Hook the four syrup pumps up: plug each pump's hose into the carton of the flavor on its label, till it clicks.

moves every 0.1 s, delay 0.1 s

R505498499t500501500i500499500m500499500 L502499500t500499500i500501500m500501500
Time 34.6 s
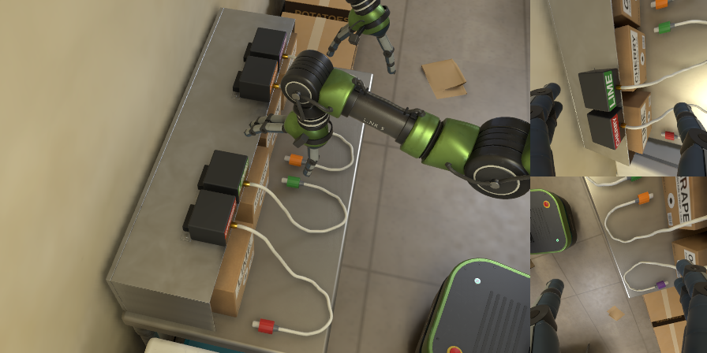C556 R557735490500600500411500545126t500425646i512574647m488574647e619649474 L508735423457588522578548460126t500575645i512426647m488426647e596682378

R504500499501498501500t500509500i500491500m500491500 L503500498499502501500t500491500i500509500m500509500
R504503500501494502500t500512500i500488500m500488500 L506501496498505502500t500488500i500512500m500512500
R503510501503487504500t500511500i500489500m500489500 L513503492496512504500t500489500i500511500m500511500
R503517502504479505500t500510499i500490499m500490499 L521506486494519506500t500489500i500511500m500511500
R504523502506472506500t500511500i500489500m500489500 L529507481491526508500t500489500i500511500m500511500
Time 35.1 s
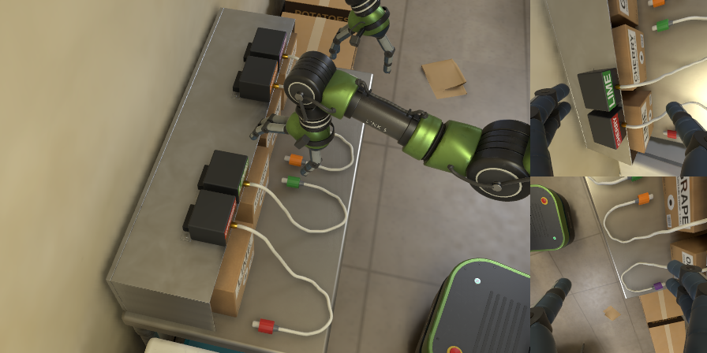C556 R557737490499600501408498540109t500436646i512562647m488562647e620651473 L510736422457587522575548456110t500564646i512437647m488437647e598684378

R504524502507467506500t500511500i500489500m500489500 L535508476489531509500t500489500i500511500m500511500
R507524501508464506500t500512500i500488500m500488500 L539507474487533509500t500489500i500511500m500511500
R510521501509462505500t500511500i500489500m500489500 L541507473486534509500t500489500i500511500m500511500
R516517499510462505500t500511500i500489500m500489500 L541505473485534509500t500489500i500511500m500511500
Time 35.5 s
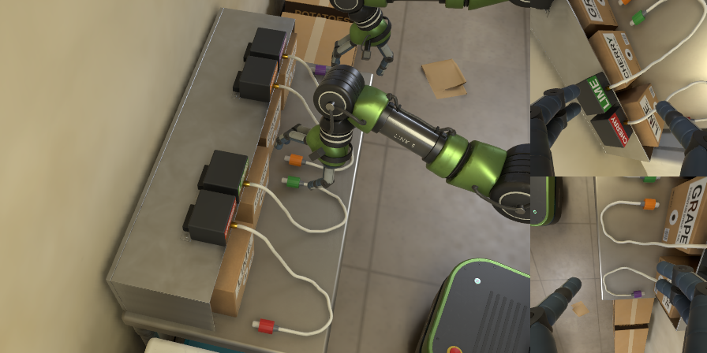C556 R557745491491599506401491507085t500448646i512550647m488550647e625663468 L519738415457586527552549430086t500552646i512449647m488449647e610694372

R523511497511462504500t500511500i500488500m500488500 L541504473484535509500t500489500i500512500m500512500
R534503494512463504500t500512500i500488500m500488500 L540503474483534508500t500489500i500512500m500512500
R545495490512465504500t500505499i500496499m500496499 L539502475483532507500t500496499i500503499m500503499
R556488487512466505500t500501500i500498500m500498500 L539501477482531506500t500499500i500502500m500502500
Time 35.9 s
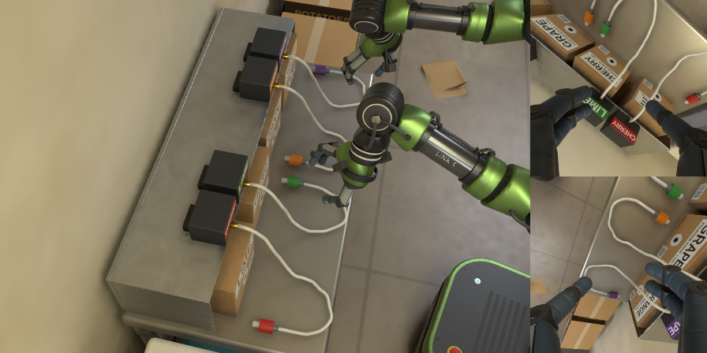C556 R562749491482598511408487464058t500462646i512537647m488537647e641682461 L532740406459586529516539409059t500539646i512463647m488463647e626702365

R566483484513466505500t500505499i500496499m500496499 L540500477481531506500t500496499i500503499m500503499
R571480483513465504500t500517497i500487498m500487498 L541500477480531505500t500483497i500513498m500513498
R568480484513466503500t500502500i500498500m500498500 L539499476480529504500t500498500i500501500m500501500
R559482487512470502500t500498501i500501501m500501501 L535498478482526503500t500488498i500510499m500510499
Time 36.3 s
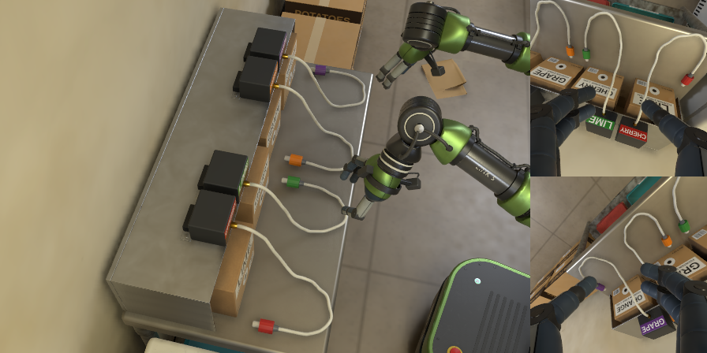C556 R581745486472595515429490430045t500469645i512531646m488531646e669701453 L544740398462589525481519404048t500533645i512468646m488468646e641706357

R543487490510477501500 L527498483486520502500t500506501i500497501m500497501
R528491493507484501500 L518498488490513501500t500504501i500498501m500498501
R515495496t500499500i500501500m500501500
L504500497497503500500
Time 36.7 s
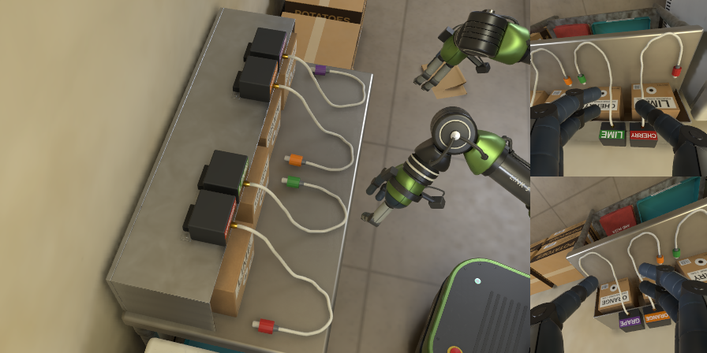C556 R596740482466592517452499413047t500467646i512532647m488532647e691706449 L554740392465592519457502410042t500530645i512471646m488471646e651707351

hold
hold
hold
hold
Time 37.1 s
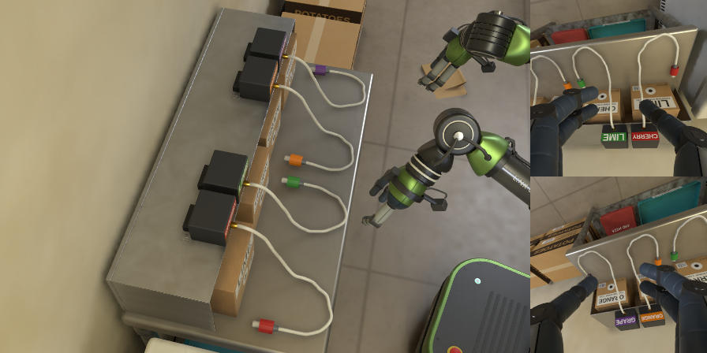C556 R598740482465592518455500411048t500467646i512532647m488532647e694706449 L554740391466592517455500411047t500533646i512469647m488469647e652707351

hold
L502499500
R501499500
L502499500
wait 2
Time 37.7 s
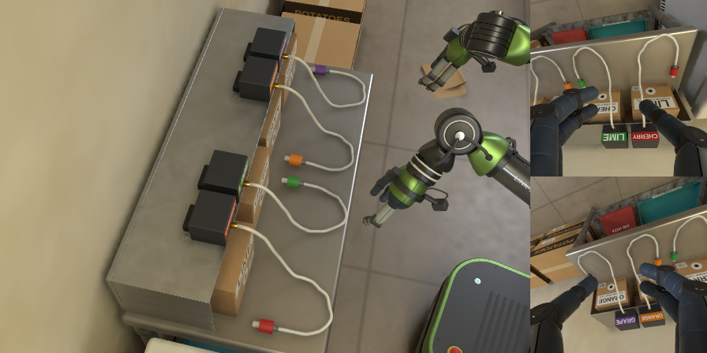C556 R598740482465592518455500411048t500467646i512532647m488532647e694706449 L554740391466592517455500411047t500533646i512469647m488469647e652707350

B502501502
B510505509
B521510519
R497501499 B533516529
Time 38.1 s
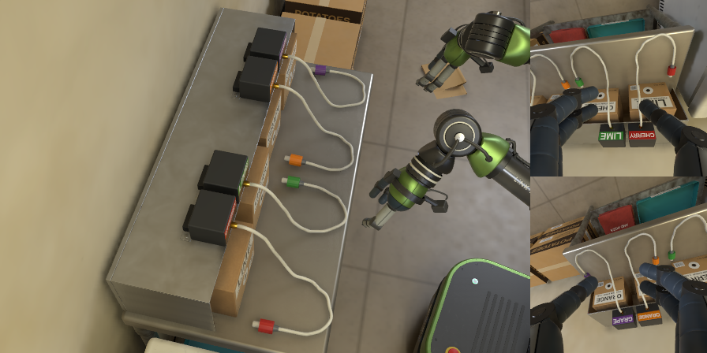C556 R595739480464592517456499410048t500467646i512532647m488532647e691706449 L553739389465592516457499410047t500533646i512469647m488469647e650707350

B542521537
B547524542
B548525544
B546524542
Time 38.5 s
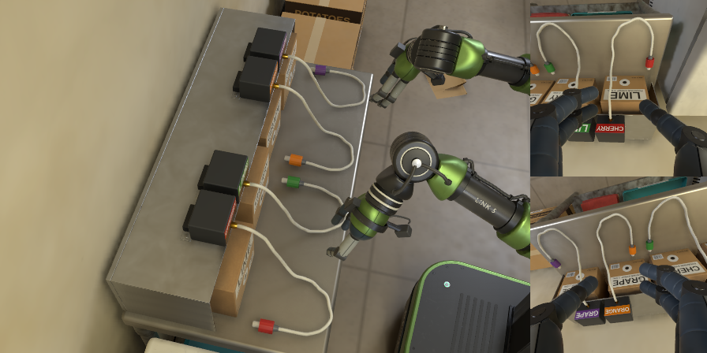C556 R562740467463592513467500406048t500467646i512532647m488532647e666706448 L531740372464592512467500405047t500533646i512469647m488469647e636707345

B541521537
B533516530
B522511520
B509505509
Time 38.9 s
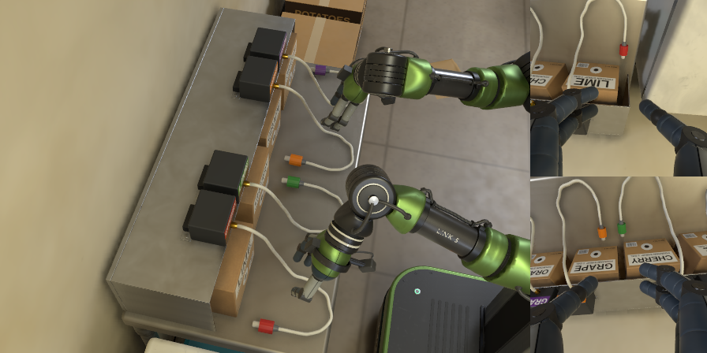C556 R536740452462592509477500403048t500467646i512532647m488532647e640706444 L515740354463592509477500403047t500533646i512469647m488469647e622707338

hold
hold
hold
hold
